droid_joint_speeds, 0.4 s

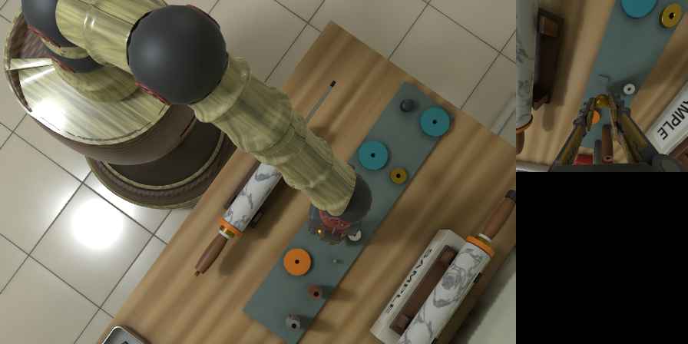R joints -2 13 35 97 -18 32 86, 572 -26 69, 8 -16 -98, 93 36 1, 26. Torso joints 239. Base. Camera 467 -99 1352, -6 7 -100, 83 56 -1

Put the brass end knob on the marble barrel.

[0.59, 0.01, -0.12, 0.02, 1.10, 0.24, -1.36, 0.86, 0.000, 0.000, 0.000, 0.000]
